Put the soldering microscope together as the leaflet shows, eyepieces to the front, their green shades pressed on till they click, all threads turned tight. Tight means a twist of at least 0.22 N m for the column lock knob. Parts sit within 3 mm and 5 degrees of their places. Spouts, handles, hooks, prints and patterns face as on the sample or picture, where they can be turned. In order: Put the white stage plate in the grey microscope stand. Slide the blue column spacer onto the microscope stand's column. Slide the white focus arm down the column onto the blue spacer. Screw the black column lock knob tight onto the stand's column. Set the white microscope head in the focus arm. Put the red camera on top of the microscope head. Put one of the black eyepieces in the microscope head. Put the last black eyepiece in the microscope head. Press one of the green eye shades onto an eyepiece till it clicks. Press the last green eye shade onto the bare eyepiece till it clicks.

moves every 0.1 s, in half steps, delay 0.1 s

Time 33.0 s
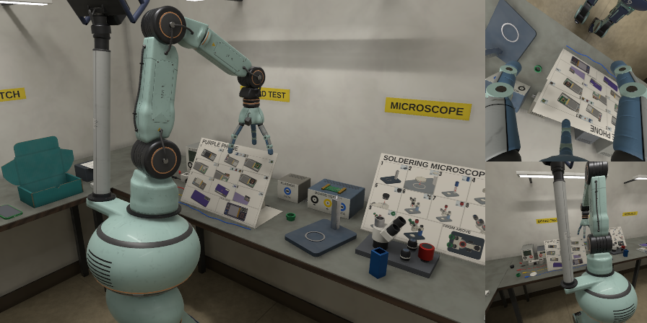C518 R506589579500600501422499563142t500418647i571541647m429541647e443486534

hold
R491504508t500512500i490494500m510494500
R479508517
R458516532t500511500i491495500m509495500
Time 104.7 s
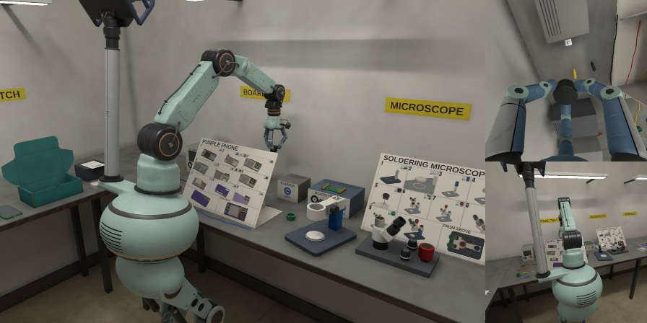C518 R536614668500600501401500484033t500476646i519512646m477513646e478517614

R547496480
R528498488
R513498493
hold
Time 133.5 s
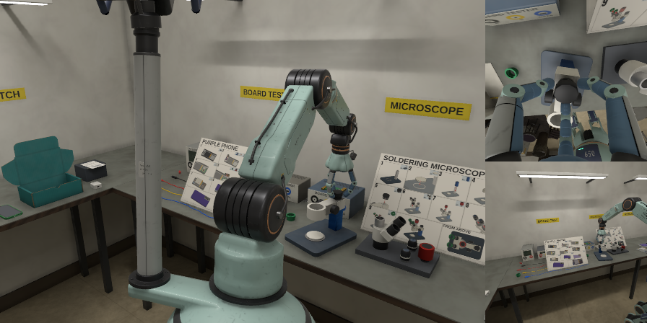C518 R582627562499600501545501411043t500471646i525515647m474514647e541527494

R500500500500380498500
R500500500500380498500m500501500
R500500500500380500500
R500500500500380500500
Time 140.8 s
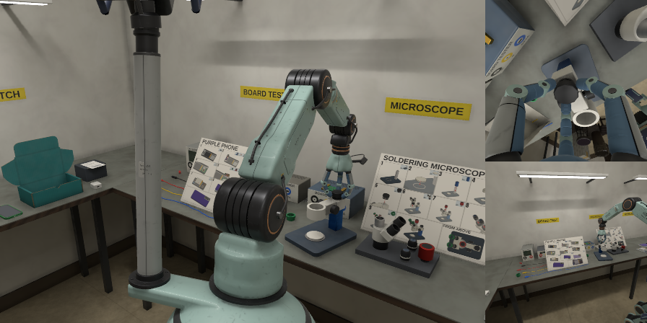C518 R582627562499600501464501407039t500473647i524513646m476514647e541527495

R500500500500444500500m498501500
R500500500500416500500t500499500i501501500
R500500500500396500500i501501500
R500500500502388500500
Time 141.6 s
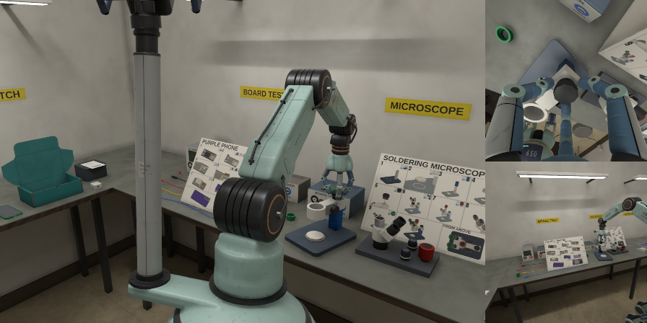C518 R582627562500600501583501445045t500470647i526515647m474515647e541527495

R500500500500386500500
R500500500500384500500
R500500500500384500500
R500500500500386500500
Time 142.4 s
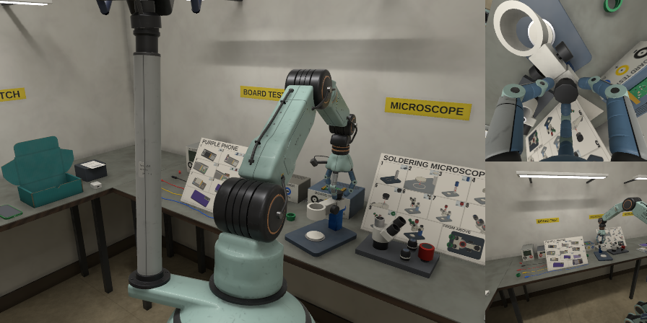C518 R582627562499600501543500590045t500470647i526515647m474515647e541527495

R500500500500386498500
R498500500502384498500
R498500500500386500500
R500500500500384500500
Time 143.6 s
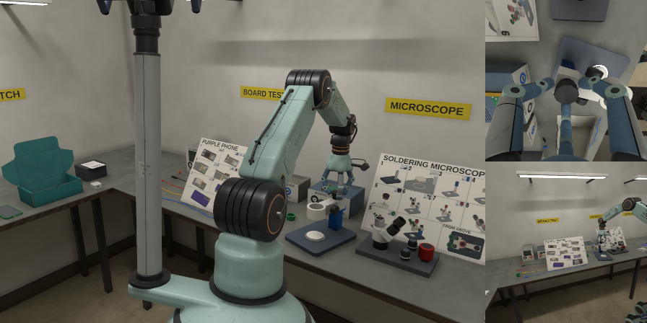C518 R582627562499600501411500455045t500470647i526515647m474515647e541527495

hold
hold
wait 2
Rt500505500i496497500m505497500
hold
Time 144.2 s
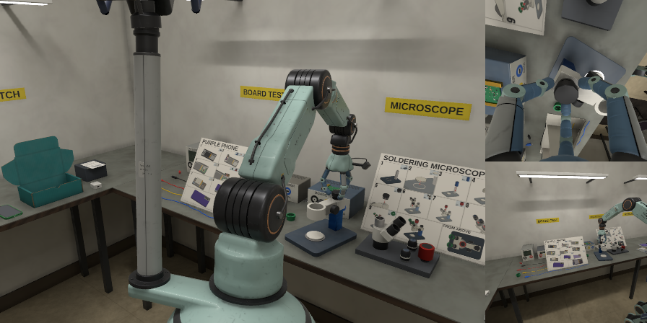C518 R582627562499600501417500445045t500470647i526515647m474515647e541527495

Rt500505500i496498500
Rt500505500i496498500m501500500
Rt500505498i494497498m507496497
Rt500515494i481489491m520488490
Rt500519490i476486486m526485485
Rm525486486
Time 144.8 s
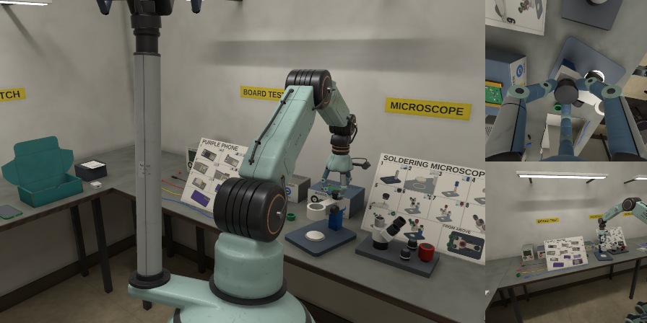C518 R582627562499600501417500445034t500476646i521512646m478512646e541527495

R500498500500504500500
R500498500500528500500t500518492i478487488
R500498500500558500500m524486487
R500498500500586500500
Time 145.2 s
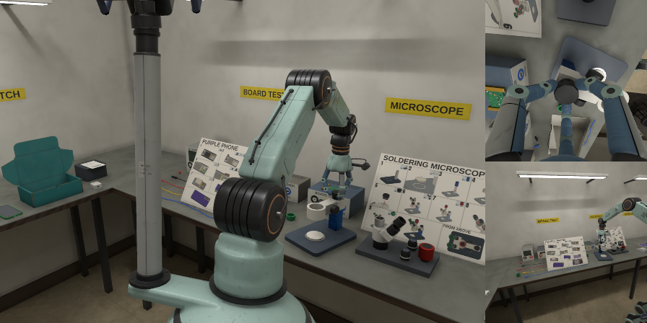C518 R582627562499600501407500464033t500476646i522511646m479513646e541527495

R500498500500604500500i476489487m523485487
R500498500500612500500
R500498500500614500500t500520491i473487485m525483485
R500498500500616500500t500523489i470486482m528482482
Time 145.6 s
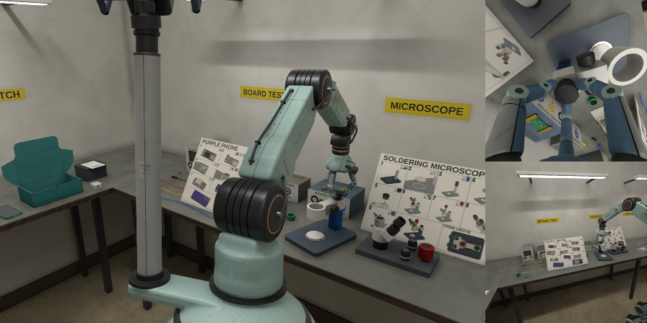C518 R582627562499600501406499533033t500476646i522511646m479513646e541527495

R500498500500614500500t500525487i468484479m531480479
R500498500500614500500
R500498502500616500500
R500498502500616500500m530480479
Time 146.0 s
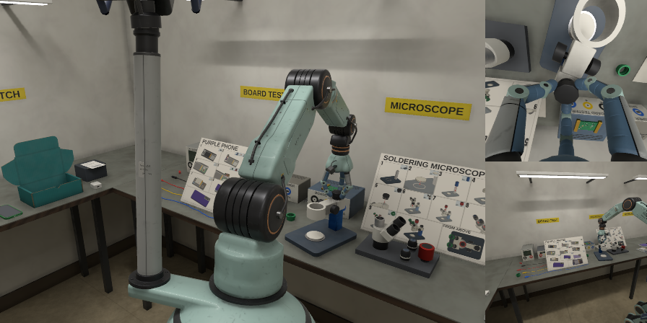C518 R582627562500600501463499593033t500476646i522511646m479513646e541527495

R500498500500616500500
R500498500500614502500
R500498502500614502500i467486479
R502498502500614500500
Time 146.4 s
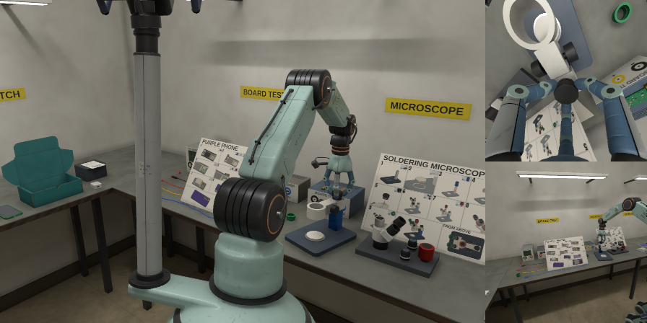C518 R581627562499600501555500583033t500476646i522511646m479512646e541527495

R502498500500614500500
R502498500500616500500
R502498500500616500500
R502498500500614500500
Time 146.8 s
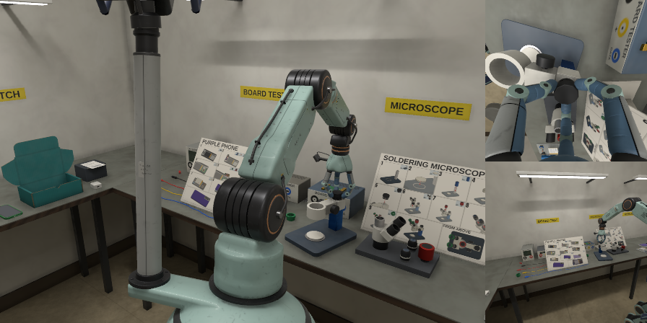C518 R581627562499600501597501523033t500476646i522511646m479512646e541527495

R502498500500614500500
R502498500500614500500
R502498500500612500500
R502498500500598500500m529479480
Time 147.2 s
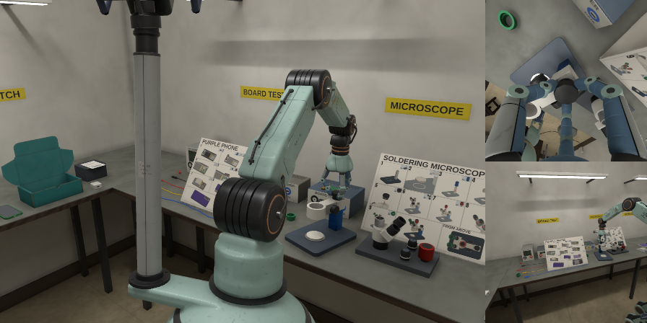C518 R581628562499600501582501442033t500476646i522510646m480513646e541527495

R502498500500576500500i465488479m528477480
R502498502500544500500
Ri463492479m524475481
Ri462493479m524473480
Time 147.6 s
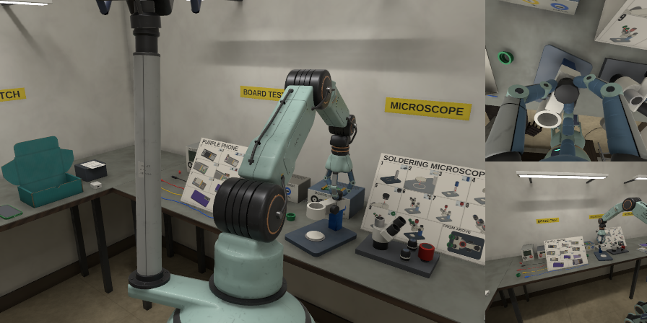C518 R581628562499600501549501413033t500476646i524507646m483516646e541527495

hold
Rt500519491i469492484m521480485
Rt500507498i489498497m507492497
Rt500499500i501500500m499500500
Rt500497500i502502500m497501500
Rt500495500i504503500m496502500
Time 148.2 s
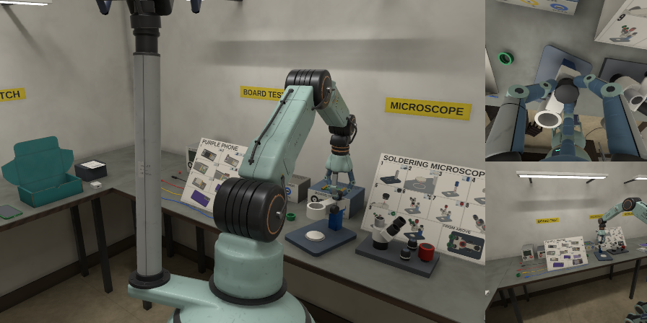C518 R581627562499600501549501413035t500475646i525507646m481517646e541527495

Rt500494500i504506500m493500500
Ri502506500m493499500
Ri500505500
Rm498499500
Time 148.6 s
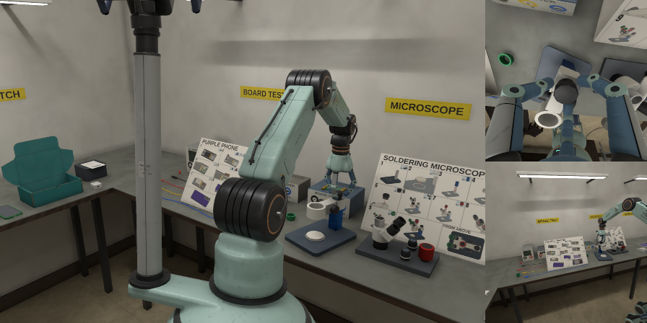C518 R582627562499600501548501412046t500469646i529512646m475518647e541527495

Ri499502500
Rm500499500
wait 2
R500486500t500488500i511506500m489506500
R502472498t500480500i518510500m483510500
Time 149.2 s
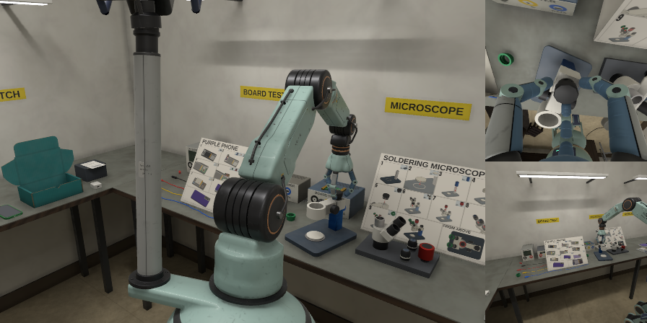C518 R582627562499600501548501412048t500468646i528516646m472516647e541527494

R508456490500492500500m484509500
R517446482500482500500i510506500
R530448469500464500500
R542460456500446500500
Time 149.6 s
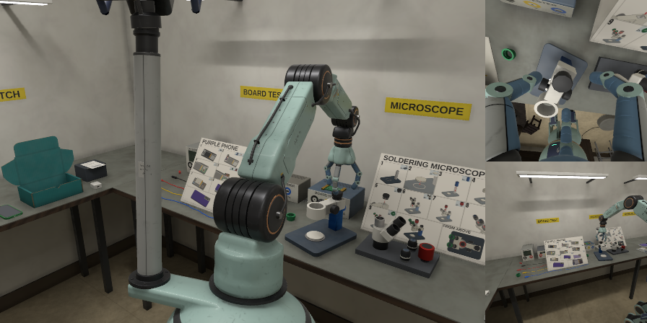C518 R583619560499600501553501415085t500449646i544525646m457525647e540523492

R550474448500438500500
R551488444500438500500
R553498443498438500500
R554504445500438498500
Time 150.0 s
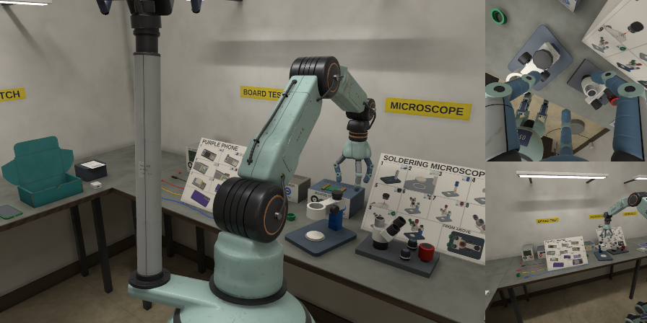C518 R595612548499600501587501450088t500448646i545526647m455526647e545518484

R553510443500438498500
R553516443500438500500
R550524448498438500500
R549534451498438500500
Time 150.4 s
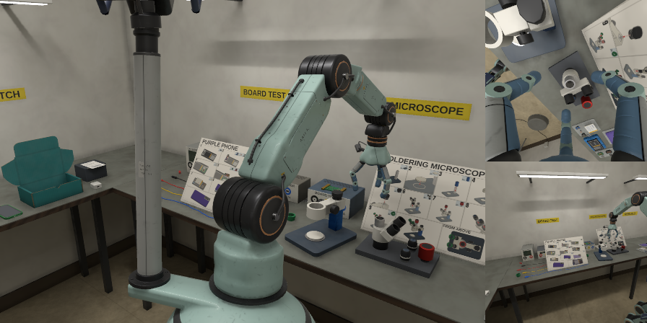C518 R605614538499600501599501489088t500448646i545526647m455526647e549518481

R540542457500444500500
R532546467500450498500
R518538480500468498500
R507526492500486500500
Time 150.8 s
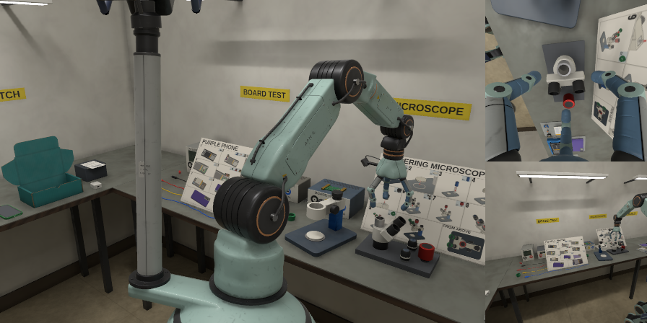C518 R614623528499600501595500531088t500448646i545526647m455526647e555521479

R502512498
hold
hold
hold
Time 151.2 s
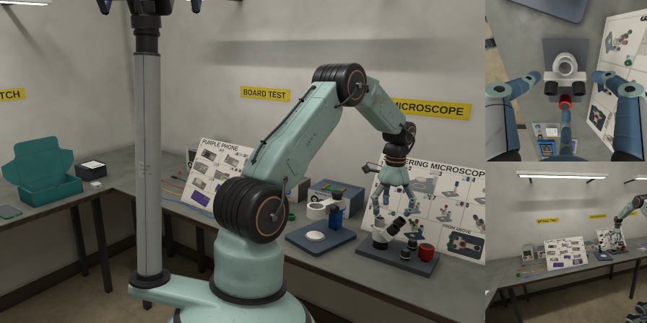C518 R615626527499600501593500536088t500448646i545526647m455526647e556523479

hold
hold
hold
R498500502
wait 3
R498512500
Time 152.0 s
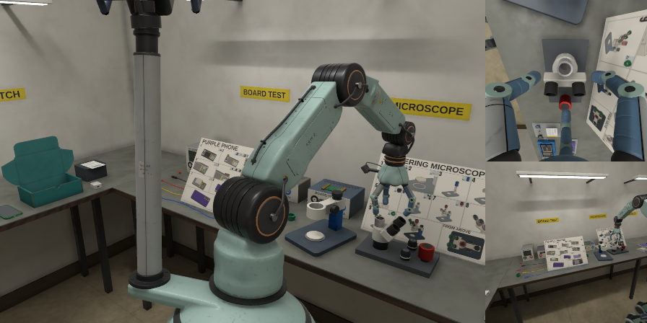C518 R615626528499600501593500536088t500448646i545526647m455526647e556523479

R496526501
R494542501498502498500
R495550503
R497546503
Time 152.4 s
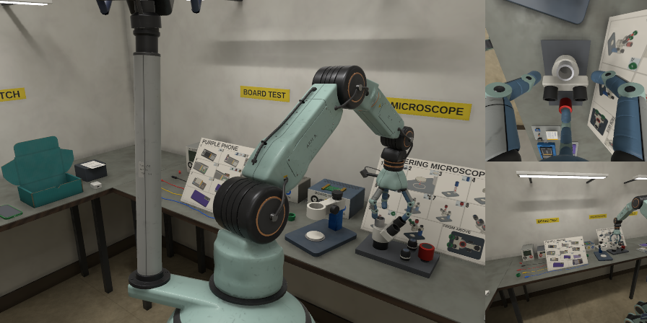C518 R614632528500600500593500536088t500448646i545526647m455526647e557525480

R500540500
R500536500
R500534500
R500528500
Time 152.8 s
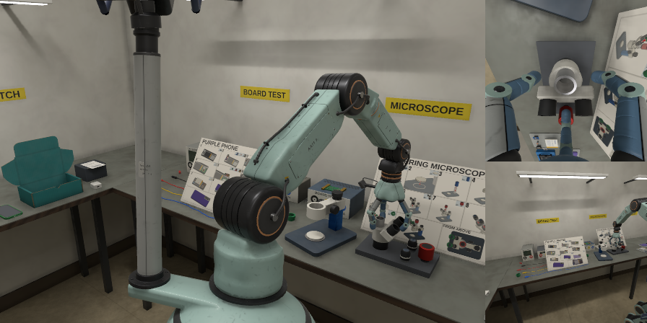C518 R614641528500600499594500535088t500448646i545526647m455526647e559529483

R500522500
R500512500
R500504500
hold
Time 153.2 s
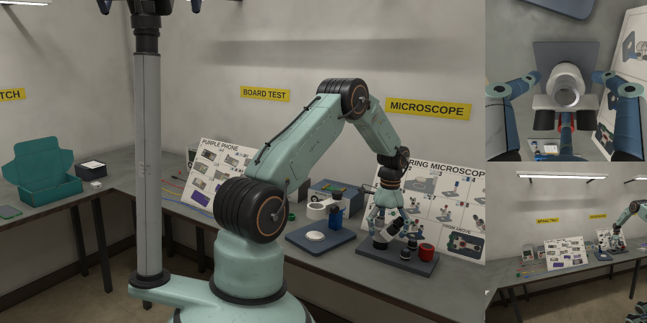C518 R614646528500600500594500535088t500448646i545526647m455526647e560532484

hold
Rt500505500i496498500m504497500
hold
Rt500505500i496497500m504498500
Rt500505500i496497500m504498500
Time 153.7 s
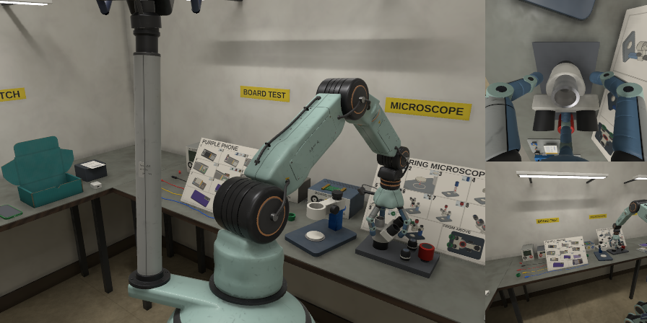C518 R614646528500600500594500535081t500452646i542524647m458524647e560532484

Rt500505500i496497500m504498500
Rt500505500i496498500m501500500
Rt500505500i495498500m500501500
Rt500505500i495498500
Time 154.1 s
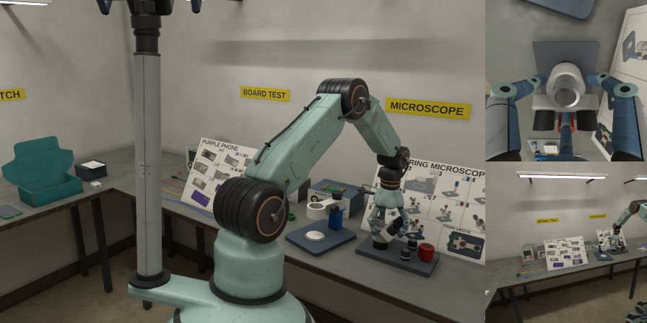C518 R614646528500600500594500535072t500459646i537521647m459524647e560532483

Rt500505500i496498500
Rt500499500i496497500
Rt500499500i496497500
Rt500502500i499499500m501499500
Rt500511498i489494497m512493498
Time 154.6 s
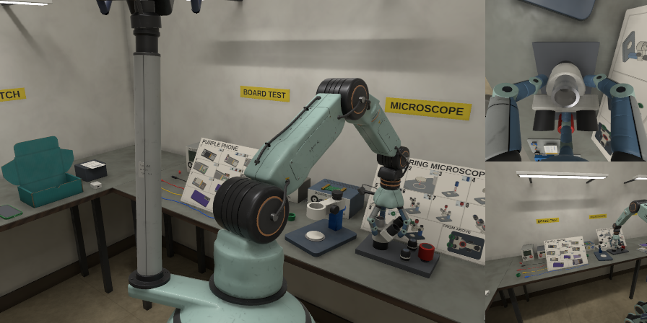C518 R614646528500600500594500535069t500460647i533519647m459524647e560532484

Rt500519495i480488492m522487494
Rt500523492i473484488m528484491
Rt500522493
Rm525485492
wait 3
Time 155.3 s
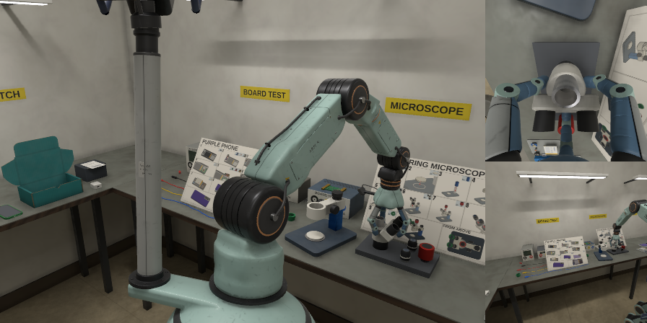C518 R614646528500600500593500535063t500463646i532519646m462522646e560532483

hold
R500496500
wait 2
R500484500
R500468500
R495446503500506498500i475483489m524487493
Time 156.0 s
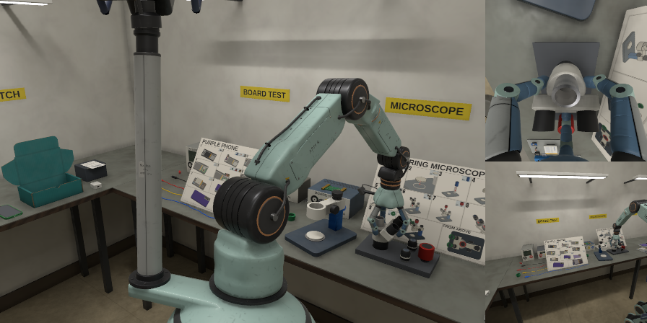C518 R614645528500600500594500535063t500463646i532519646m463522646e560531483

R487426505500516500500
R474420512500534500500
R461426517500550500500
R454430522500560500500
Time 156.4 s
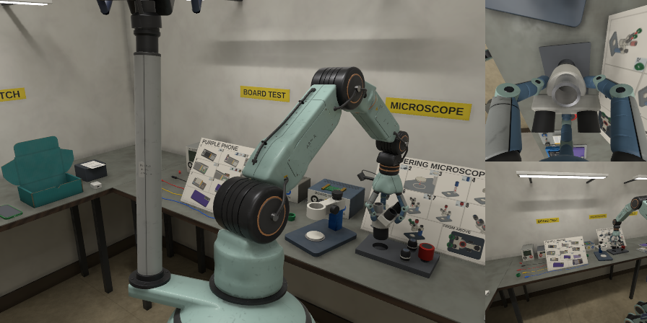C518 R610630530500600500598500518061t500463646i532519646m464522646e553521481

R452434525500562500500i475481489
R448440526500562500500
R444442526500562500500
R438446526500562500500
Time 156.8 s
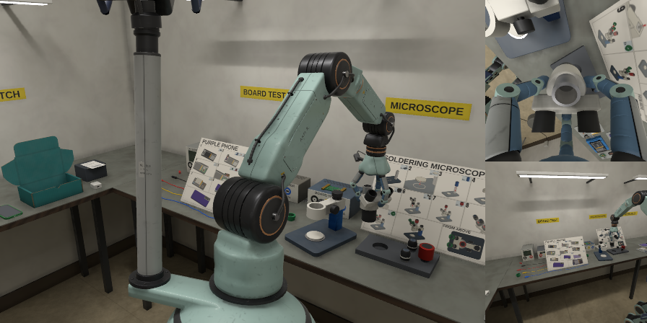C518 R601619534500600500598500478061t500463646i532519646m464522646e546515480

R436452524502562500500
R435454520502562502500
R432456519500562502500
R430460517500562502500
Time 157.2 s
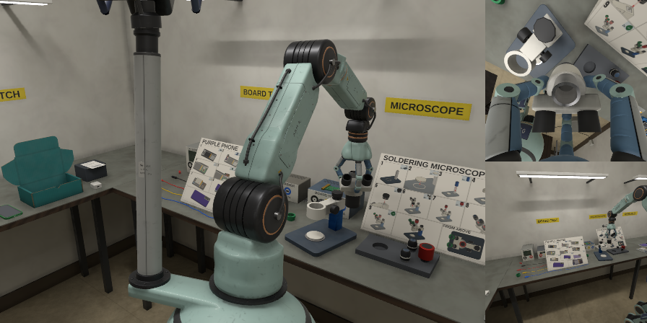C518 R587609539500600501577501436061t500463646i532519646m465522646e537509478

R426466518500562500500
R424474517500562500500
R424484517500560502500i475481488m522488493
R432502515500554502500
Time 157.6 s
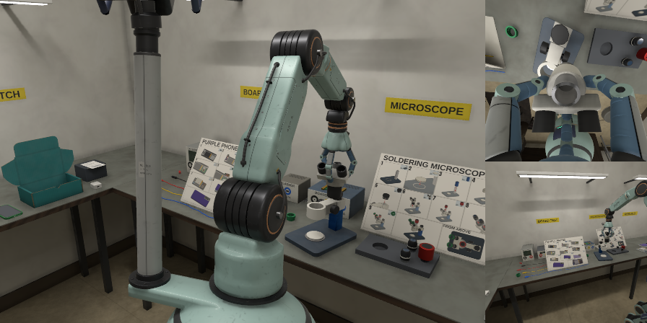C518 R569602543500600501535501406061t500463646i532519646m465522646e527503475

R443518512500544502500
R463522508500528502500
R484518503
R496508501500502500500m521488494
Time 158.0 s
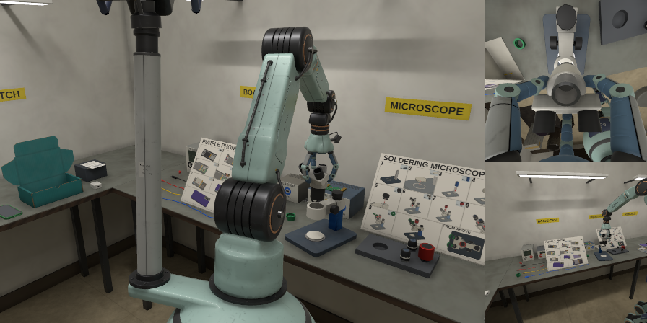C518 R559606546499600501509501400061t500463646i532518646m465522646e525502476

hold
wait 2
R500496498
Rt501522493m520488494
hold
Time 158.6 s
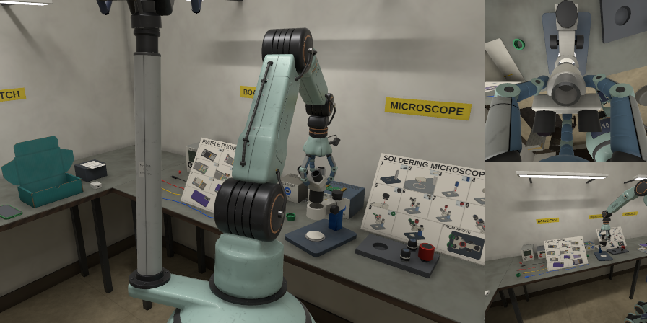C518 R558608546499600501508501400061t500463646i532518646m465522646e525503477

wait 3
Rt501522492m519488494
hold
hold
R498508498503502495500
R495518497504504491500
R493522497504502491500t501522493m518488495
R496522499
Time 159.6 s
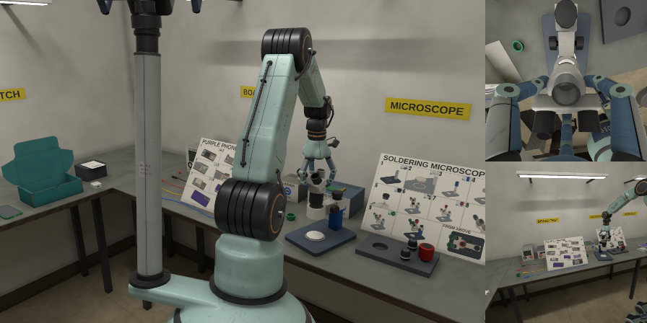C518 R558610545502600502507502400061t500463646i532518646m465522646e524503477

R498526500502500498500
R500532500
R500536498
R500534498
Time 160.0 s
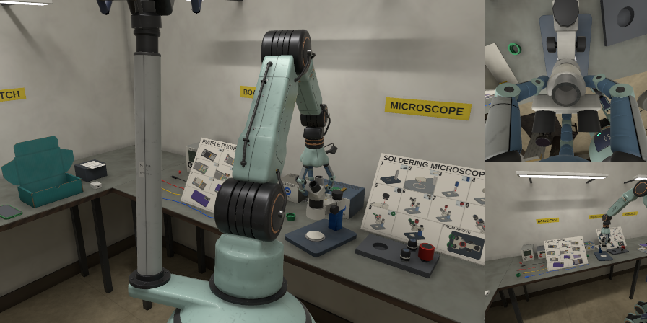C518 R558617546505600504507503400062t500463646i532519646m464522646e524504479

R498524498t501522493i474480488m518489495
R498514498
R498504500
Rt501522492i475480488m517489495
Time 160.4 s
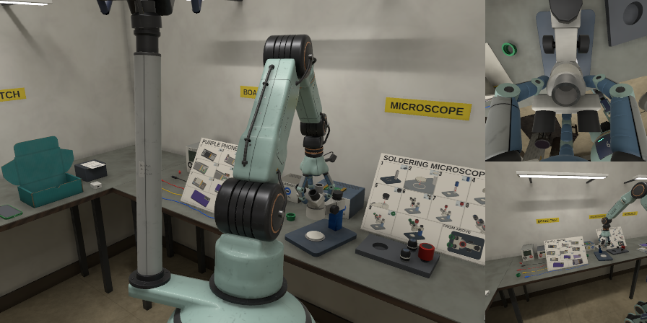C518 R558623545505600504506504400062t500463646i532519646m464522646e526506482

Rt501522492i476481489
hold
R500500498t501517495i481485493m513492497
Rt500506498i493495498m504497499
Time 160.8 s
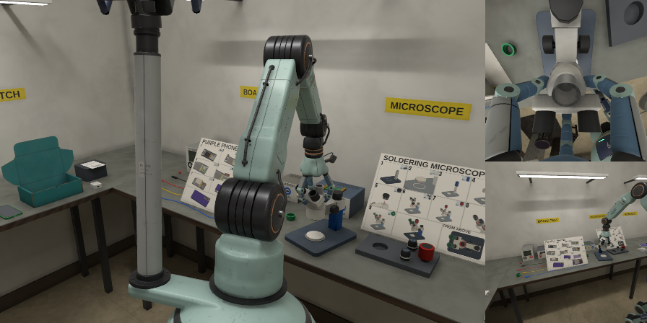C518 R558624546505600504506504400062t500463646i532519646m464522646e526507482

Rt500499500i501500500m499500500
Rt500497500i503501500m497502500
Rt500495500i504502500m496503500
Rt500490500i509505500m492504500
Ri507504500m495502500
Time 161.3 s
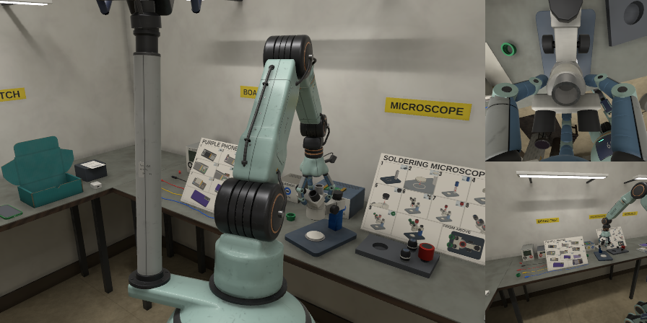C518 R558624545505600504506504400068t500459646i535520646m462524646e526506482

Rt500495500m499499500
Ri501501500
hold
hold
R498488500
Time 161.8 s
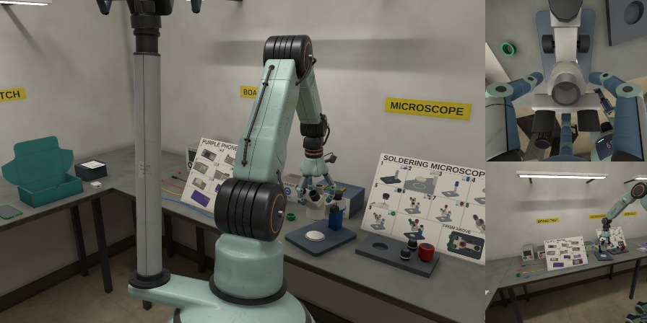C518 R558624545505600504506504400081t500452646i542524646m458524646e526506482

R498474500
R498454498
R499440496
R505430493
